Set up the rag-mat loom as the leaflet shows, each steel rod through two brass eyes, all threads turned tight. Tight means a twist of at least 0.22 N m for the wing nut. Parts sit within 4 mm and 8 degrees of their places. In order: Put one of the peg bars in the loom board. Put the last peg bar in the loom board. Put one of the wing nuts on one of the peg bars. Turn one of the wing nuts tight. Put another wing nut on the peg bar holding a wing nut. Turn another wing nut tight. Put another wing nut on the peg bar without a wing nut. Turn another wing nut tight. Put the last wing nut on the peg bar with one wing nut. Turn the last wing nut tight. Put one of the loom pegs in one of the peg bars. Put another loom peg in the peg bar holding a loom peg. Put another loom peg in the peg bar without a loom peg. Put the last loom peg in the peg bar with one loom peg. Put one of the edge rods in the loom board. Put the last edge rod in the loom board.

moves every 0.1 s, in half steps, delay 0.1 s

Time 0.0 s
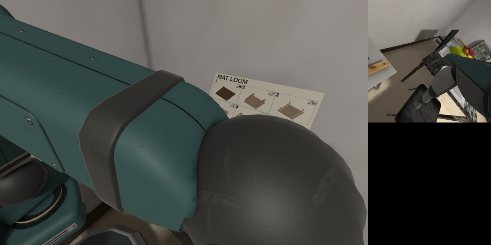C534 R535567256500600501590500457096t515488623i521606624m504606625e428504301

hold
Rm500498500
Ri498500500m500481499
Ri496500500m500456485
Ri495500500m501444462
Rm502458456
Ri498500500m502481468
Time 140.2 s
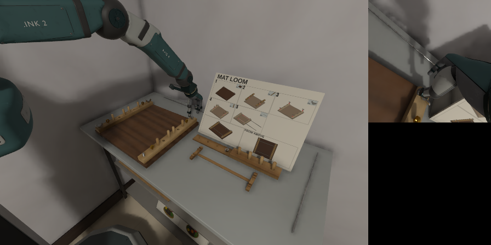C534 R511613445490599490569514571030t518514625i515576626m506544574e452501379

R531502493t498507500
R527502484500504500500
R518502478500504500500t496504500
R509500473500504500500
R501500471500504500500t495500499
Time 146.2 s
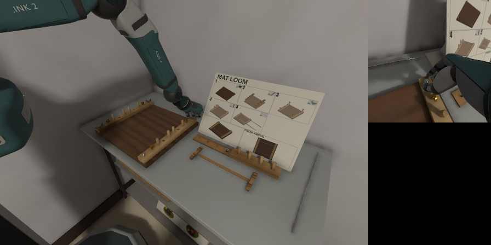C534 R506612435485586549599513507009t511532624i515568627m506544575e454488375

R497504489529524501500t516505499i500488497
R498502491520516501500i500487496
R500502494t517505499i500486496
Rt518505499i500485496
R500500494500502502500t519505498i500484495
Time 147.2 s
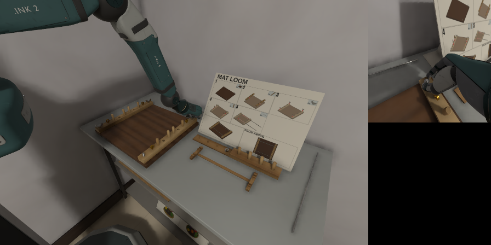C534 R506612435486584553599513505008t512532624i515566626m506544574e454488375

R504496501473476500500t504518494m500500497
R504496501476474498500t505513496i503482494m500500497
R502498500476472496500t505506499i501490497m500500497
R501498502477470494500t504502500i500494498m500500497
R501498502479470495500t503500500i500498499m500500497
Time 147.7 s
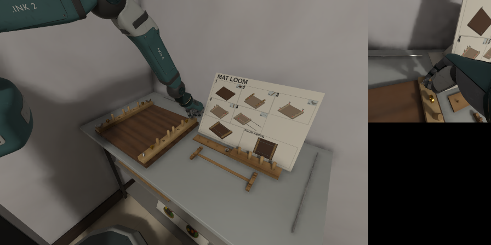C534 R506612435480593531596513523000t513539622i517557624m506544569e454488375

R502496500481472495500t502499501i499500500m500500497
R501482494487482495500t501498501i499502501m500500497
R502464484493488494500i499502501m500500499
R506462452498486485500t499500500i500500499m500500501
R510472420496482474500t499497500i500502500m500500502
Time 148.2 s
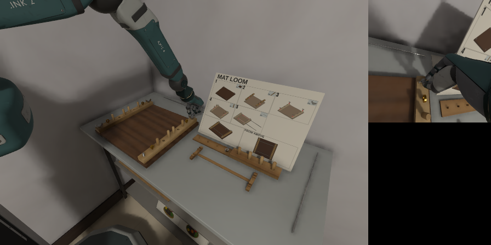C534 R507608433481597516591512539000t514537623i516558625m506544566e453485375

R511482406494478467500t500483501i500516501m500500505
R515486407490478467500t501481501i499518501m500500505
R527490408488480466500i499514501m500500505
R539496409485482467500t501492500i499506500m500500504
R551502412484484467500
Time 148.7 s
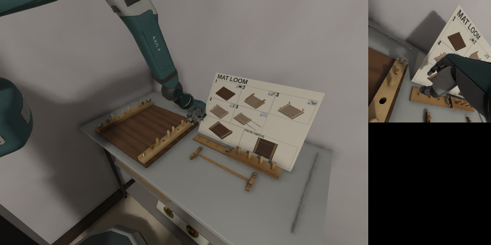C534 R513603409507599508583490555025t514519624i515575625m506544572e457474365

R558510418482486467500i500501500
R566520428478486472500i500501500
R571530437475486477500
R575536447470484488500
R573540454467484500500
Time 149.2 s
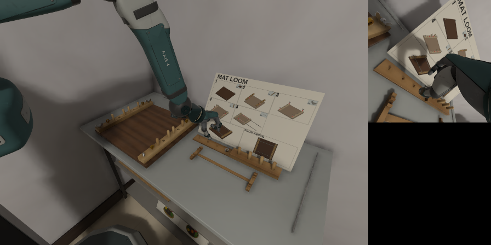C534 R530608390531595492571483569028t515517624i515576625m506544574e465480357

R560532468471486507500
R543522478479490509500
R521508489488494505500
R507502496
hold
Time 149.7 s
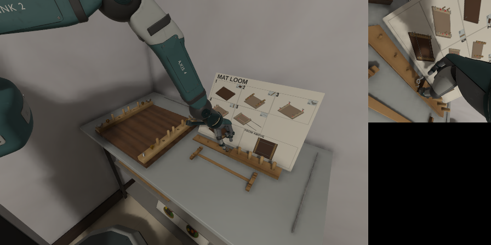C534 R541614383528593477564500577028t515517624i515577625m506544574e469488352

hold
R500512498
R502526499
R500532500
R500528500
R500518500
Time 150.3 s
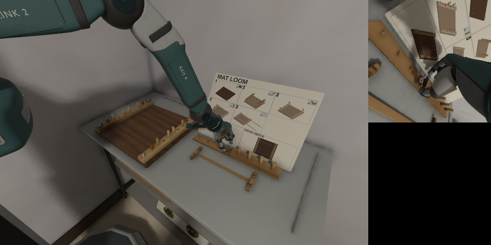C534 R541618383528593477564500577028t515517624i515577625m506544574e470492352

hold
hold
Rt500505500i500495500
hold
Ri500495500
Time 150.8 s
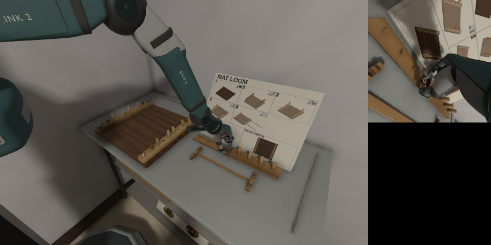C534 R541621383528593477564500577025t515519624i515574625m506544574e470494352

Rt500504500i500495500
Ri500495500
Rt500499500i500499500
Rt500503499i500496499m500500499
Rt501505499m500500497
Rt501506499i501495499
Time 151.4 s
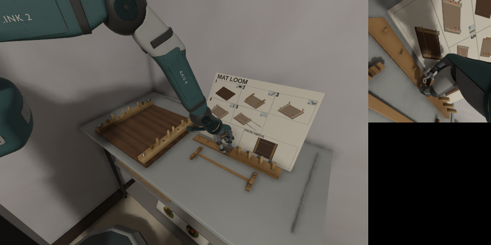C534 R541621383528593477564500577020t515522624i515570625m507544574e470494353

Rm500500497
Rm500500497
Rm500500497
Rm500500497
R498496500
R496476499
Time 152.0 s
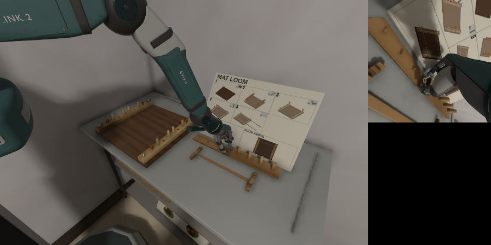C534 R541621383528593477564500577019t515522624i516570625m507544568e470494352

R488454499500498498500
R454446495502498492500
R419450488505496487500
R395456484510494478500
R388462484514494468500
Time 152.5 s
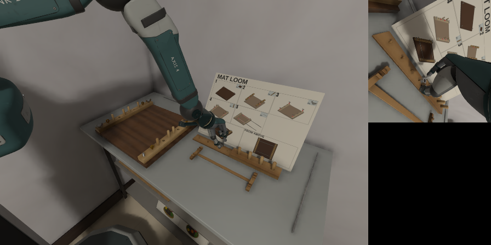C534 R533611382533592479563495578019t515522624i516570625m507544567e467482353

R385472482517494465500
R383480481517492467500
R381490483512492478500
R383496483507490489500
R385502483500490500500
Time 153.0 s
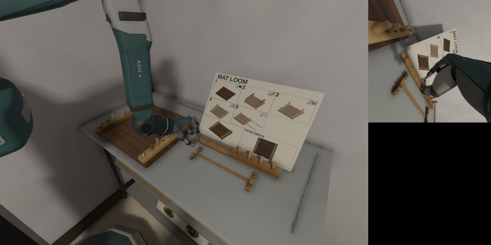C534 R504603378557582494553469579019t515522624i516570625m507544567e464478357

R384504485494488507500
R388506486488486516500
R389508489483486525500
R389512489480484530500
R394514488478484530500
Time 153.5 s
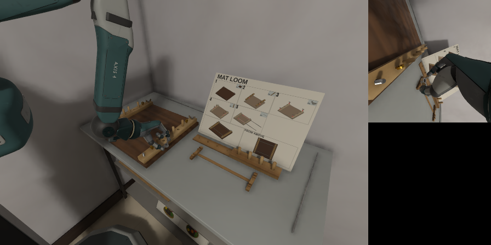C534 R475604374550586495546479586019t515522624i516570625m507544567e459478365

R414512491482486524500
R437508495485488519500
R466504498
R487502501497498505500
hold
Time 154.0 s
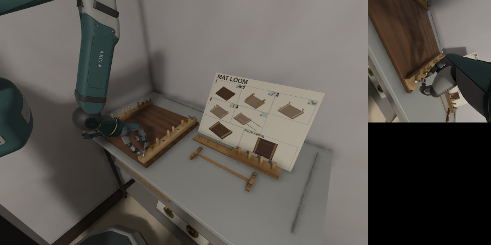C534 R455606371535593487538499593019t515522624i516570625m507544567e452473371

hold
R500504500
R500508500
R500510500
R502510500
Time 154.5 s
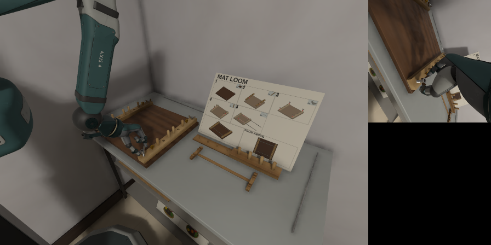C534 R455607371534593486538500592019t515522624i516570625m507544567e452474371

R502508500
R500508498
hold
hold
hold
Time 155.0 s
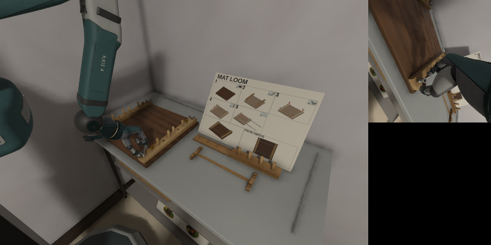C534 R455609371534593486538500592019t515522624i516570625m507544567e453477372

R500504500500498498500
R500508500499498498500
R500510500
R500508500t500504500i500496500m500500499
Rt500501500i500499500
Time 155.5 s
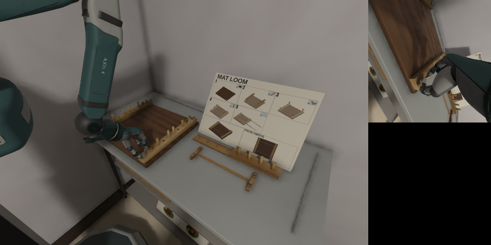C534 R455611371535593486537500593019t515522624i516570625m507544567e453478372

R500502500t500499500i500501500m500500501
Rt500497500i500504500m500500501
Rt500497500i500504500
hold
Ri500503500m500500502
Rm500500504
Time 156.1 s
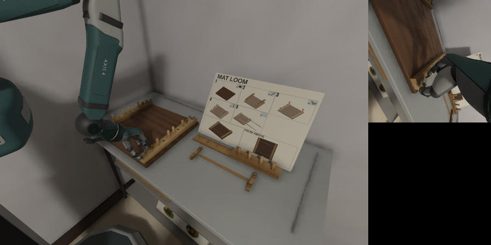C534 R455611371535593486537500593025t515519624i515574626m507544568e454479372

Rt500499500m500500505
Rm500500504
Rm500500503
hold
hold
R483498502505504505500
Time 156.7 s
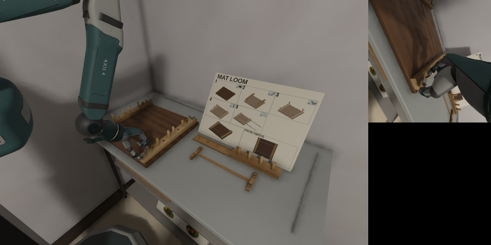C534 R455611371535593486537500593027t515518624i515576626m507544574e454479372

R469498500509510513500
R469498492511518515500
R481500485511522515500
R499500487511526515500
R514500495511528515500
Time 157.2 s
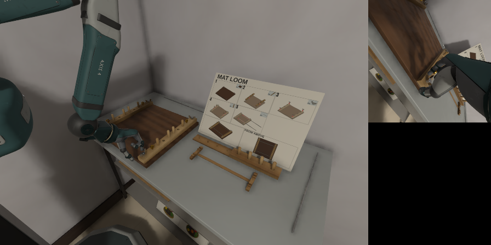C534 R449611370523597490549498587027t515518624i515576626m507544574e453480373

R521498499511530515500
R521498497511530515500
R519500490511530515500
R516500485511530513500i499502500
R509500480511530513500
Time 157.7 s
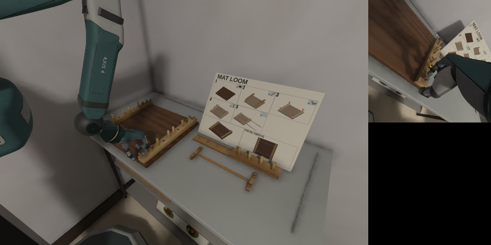C534 R453611369508600495571498570026t515518624i516574625m507544574e456477369

R504500476509528513500
R494500476506520508500
R487500476i499499500
R482500481
R477500486i499496499
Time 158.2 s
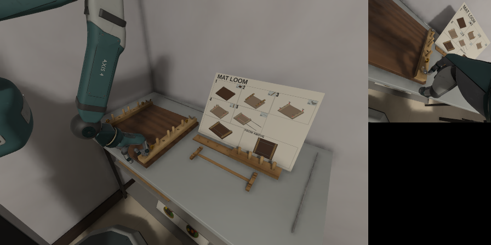C534 R452611364500600501582499557029t515518624i515580626m507544574e459478365

R473500493500496502500
R471502499498492500500i500493499
R473502508498490500500i501493500
R478502513500490500500i502493500
R487502519500490500500i502494500
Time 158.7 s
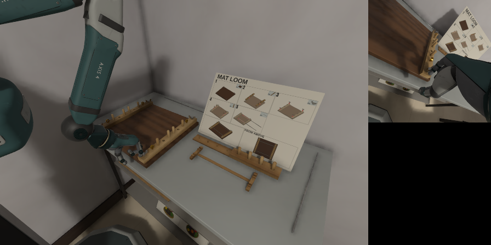C534 R446611364500600500579500561027t515518624i514577625m507544574e458480367

R494502525500490500500
R503500528500492500500
R512500526i501501500
R520500519i501503501
R525498515500502500500i500505501
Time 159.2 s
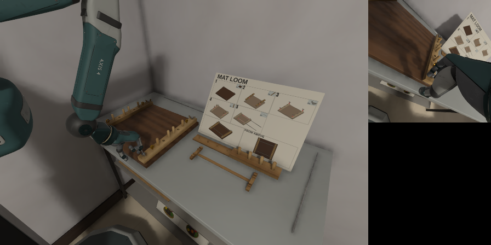C534 R447612369500600500576500565024t515518624i516570625m507544574e454478371

R528500505500504500500i500506501
R529500499500506500500i499507501
R523500489500508500500i499507500
R518500484500508500500i499506500
R510500478500508500500i499505500
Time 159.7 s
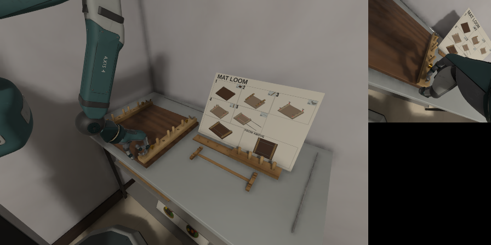C534 R452611369500600500579500561026t515518624i516575626m507544574e456476368

R504500476500508500500
R496500474i499501500
R489500477500504500500i499499500
R482500481i499497500
R477500486500498500500i499495499
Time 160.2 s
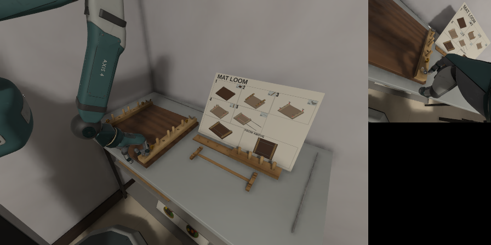C534 R452611364500600501582499557030t515518624i515581626m507544574e459478365

R471502493498496501500i499494499
R471502499500494502500i500492499
R475502508500492500500i501492500
R480502514500490500500i502492500
R487502519500490500500i502493500
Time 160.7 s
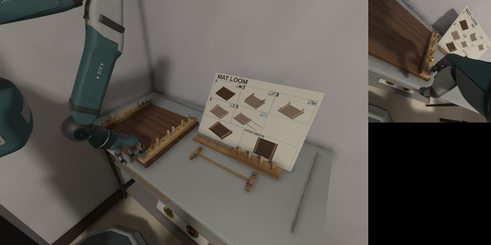C534 R446612364500600500579500561028t515518624i513577625m507544574e458481368

R492502525500490500500
R503500528
R512500526500496500500i501501500
R520500519i501503500
R525498515500502500500i501505501
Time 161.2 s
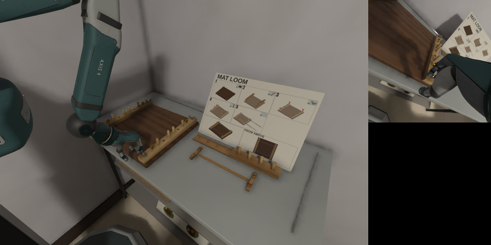C534 R446612369500600500576500565024t515518624i516569625m507544574e455479371

R527500507500506500500i500507501
R529500499500508500500i499508501
R523500489500508500500i499507501
R518500484500508500500i499506500
R512500478500508500500i499505500
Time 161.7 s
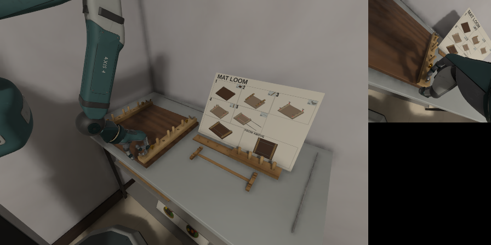C534 R452612369500600500579500561026t515518624i516575626m507544574e456477368

R504500476500508500500i498503500
R494500474
R487500476500504500500i498499500
R482500481i499497500
R479502486500498500500i500495499
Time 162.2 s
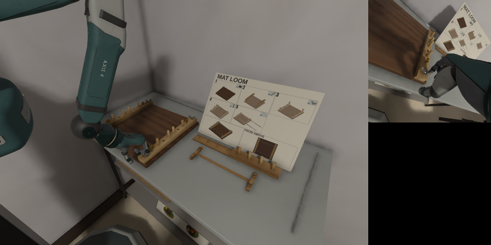C534 R452612364500600501582499557030t515518624i514581626m507544574e459478365

R473502493498496500500i500494499
R471502499500494502500i501493499
R474502506500492502500i501492500
R478502513500490500500i502492500
R486502521500490500500i502493500
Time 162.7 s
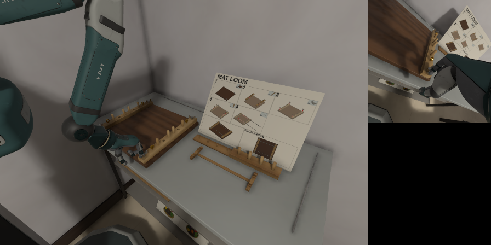C534 R446612363500600500579500561028t515518624i514577625m507544574e458481368

R494502525500490500500i502495500
R503500528
R512500526500496500500i501501500
R520498519i501503500
R524498512500502500500i500505501
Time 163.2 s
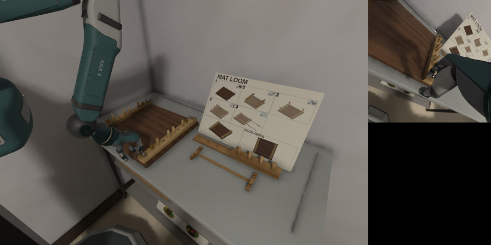C534 R446612369500600500576500565024t515518624i516569625m507544574e455480371

R517500506i500507501
Ri499508501
R502500500i499507501
Ri499506500
Ri499505500
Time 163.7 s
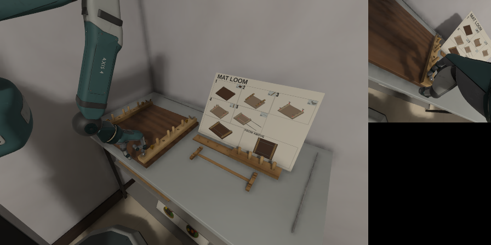C534 R449612370500600500576500565026t515518624i516575626m507544574e455478370

Ri499505500
hold
hold
Ri499503500
R504500499i499502500
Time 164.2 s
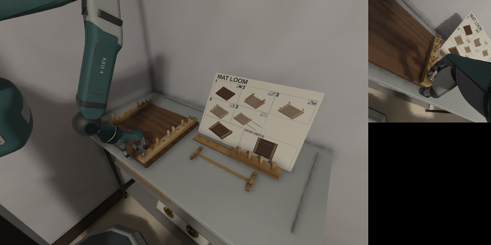C534 R449612370500600500576500565027t515518624i515577626m507544574e455478370

R513500497500504500500
R522500495500506500500
R523500489500508500500
R518500484500508500500i499501500
R510500478500510500500
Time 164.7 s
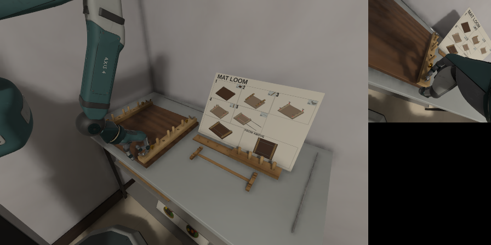C534 R452612369500600500579500561028t515518624i515578626m507544574e456477368

R500500473500508500500
R492500473500506500500i499499499
R485502478
R478502482i500496499
R472500489500496500500i500495500
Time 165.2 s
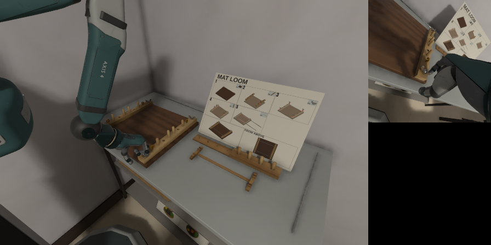C534 R451612364500600500582499557029t515518624i514580625m507544574e459479365

R470500497500494500500i501493500
R470502505500492502500i501492500
R476504513500490502500i502492500
R485502519500490500500i502493500
R494502525500490500500
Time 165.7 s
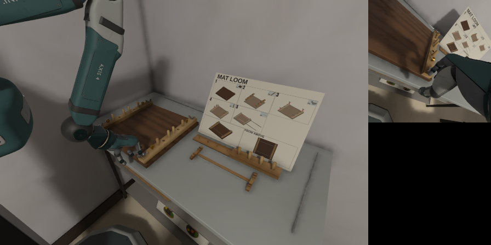C534 R445612364500600500578500562026t515518624i514574625m507544574e458482368

R503500530500492500500i501499500
R514500528i501501500
R521500522i501504500
R528500513500502500500i500505500
R530500505500506500500i500507501
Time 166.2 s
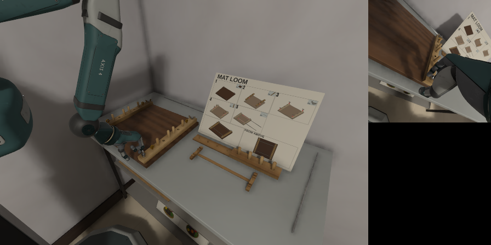C534 R448612370500600500576500565024t515518624i516570625m507544574e455478371

R526500496500508500500i499507501
R518498492498504500500i499507501
R503490497493490496500i498506500
R493482504488474491500t500506500i498497500
R499480512484468488500t500512500i499489500
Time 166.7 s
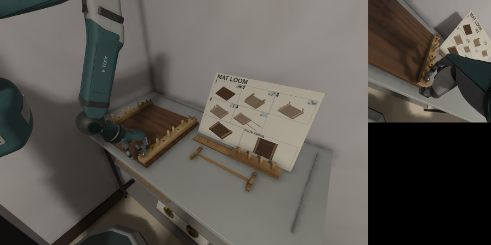C534 R451611370502600497575500567027t515518624i515577625m507544574e456476369

R510486517484468488500t500512500
R511492513484470490500t500504499i501496499
R505498505484472490500t501516495i502484495m500500498
R500500500484472488500t500502499i500495499m499500500
R500500500484470488500t501516496i502483495m500500498
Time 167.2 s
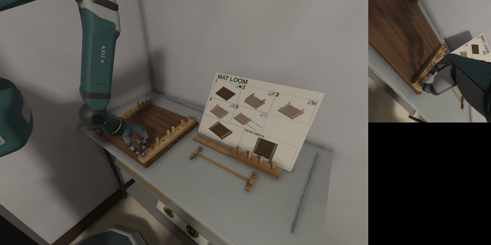C534 R453609372515598485554504584002t516535622i516559623m507544573e452470370

R500500500484470488500t503524490i505476489m500500497
R500500502484470488500t500498501i500502501m500500501
R500504500484472488500t500499501i500501501m500500497
R500510500486474490500t499489503i498512504m500500502
R500516500491482494500m500500502
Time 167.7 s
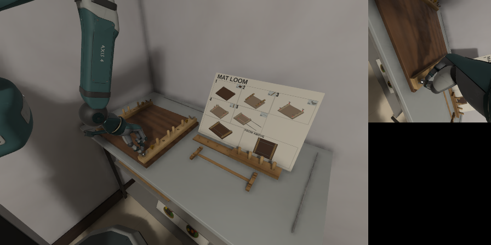C534 R454609371530593478531512594000t516539622i517554623m506544571e451470371

R500518500498496500500t499493502m500500502
R502512500502512509500t500497501m500500502
R504504501506524516500
R506500501508532518500t502501500
R508498500508534518500
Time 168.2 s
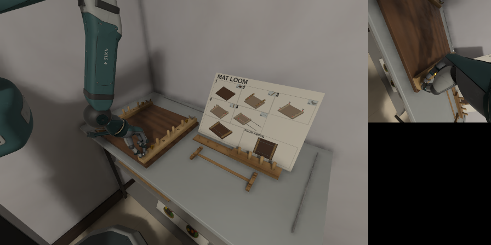C534 R454612372524594477536514592009t514529624i515563625m506544574e451472372

R509498498508534516500
R507500498510536517500t503503500
R507500498511536515500t503504500
R507500496511536513500
R507500496511536513500t504505499i500499500
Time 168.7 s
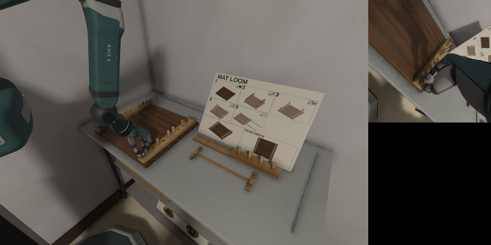C534 R455612371503598481560514579009t514529625i515563626m506544575e453470368

R507500496511536513500t504505499
R507500496512534511500
R506500493514534510500t504505499
R504500493514536510500t504506499
R504502493514536510500t505506499i499499500
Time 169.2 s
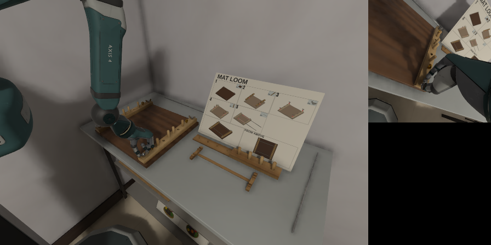C534 R455612371488599494580513558009t514529625i516563626m506544575e455469366

R504502493514536510500
R502500492516536508500t506507498i499498499
R502502492517536506500
R500502492517534506500t507508498i499498499
R500502492517534506500t508508498
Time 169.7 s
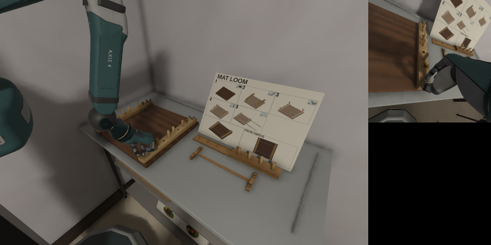C534 R455612371481597515594513530009t512530624i516564625m506544575e457473364

R500502490519534505500
R500502490521534505500t510508498i499497499
R499502489522534503500i499496499
R499502489524534502500t506506499i500496499m500500499
R500502492524532502500t505508499i501491498m500500497
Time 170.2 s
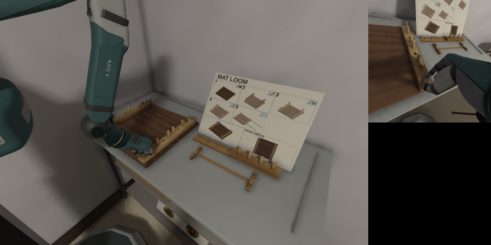C534 R455612370485592536599513507008t512531624i515565626m506544575e460477364

R498502491525530500500t505512497i501487496
R497502489525528500500t507514497i501485496m500500497
R499502489516520500500t508512497i501486496m500500497
Rt509510498i501487497m500500497
Rt509508499i500489497m500500497
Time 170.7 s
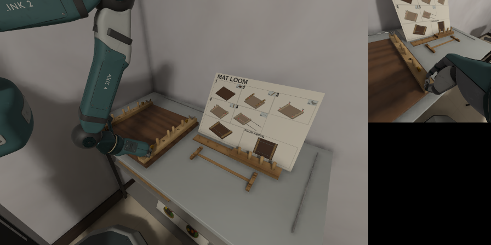C534 R455612371494584554598514489006t507533623i517565626m507544570e462486365

Rt509506499i500490497m500500497
R500500492498500500500t508504500i499491498m500500497
R500500494492492500500t508503500i499493498m500500497
R501500494483484502500m500500499
R503500497477480502500t508503500
